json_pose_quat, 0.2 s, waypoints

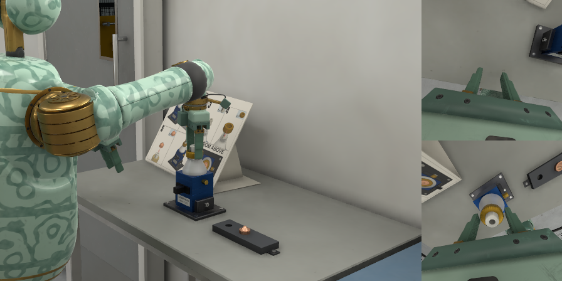R 562 22 169, 0 0 -100, -32 -95 0, 56. L 427 222 104, 37 0 -93, 1 -100 0, 40. Base. Camera -434 -1250 626, 62 74 -25, 77 -64 1
{"right": {"position": [0.562, 0.022, 0.169], "rotation": [0.000, -0.987, 0.161, 0.002], "gripper": 0.056}, "left": {"position": [0.427, 0.222, 0.104], "rotation": [0.002, -0.982, -0.002, -0.187], "gripper": 0.040}, "base": [0.000, 0.000, 0.000]}

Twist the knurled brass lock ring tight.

{"right": {"position": [0.562, 0.022, 0.170], "rotation": [0.000, -0.997, 0.071, 0.002], "gripper": 0.038}, "left": {"position": [0.427, 0.221, 0.103], "rotation": [0.002, -0.983, 0.003, -0.186]}}
